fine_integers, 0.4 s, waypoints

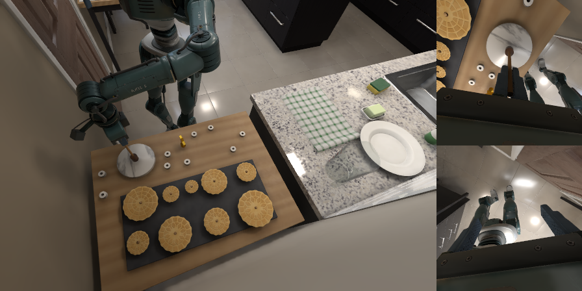R 234 -169 364, 0 0 -100, 0 -100 0, 110. L 553 235 172, 1 -1 -100, -45 -89 0, 7. Base. Camera 709 637 758, -45 -17 -88, -47 88 7
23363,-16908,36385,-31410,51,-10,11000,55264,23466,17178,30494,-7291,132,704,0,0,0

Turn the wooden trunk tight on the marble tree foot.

23433,-16851,36355,-31415,50,-4,11000,55310,23616,16988,30536,-7132,138,1804,-9,4,1
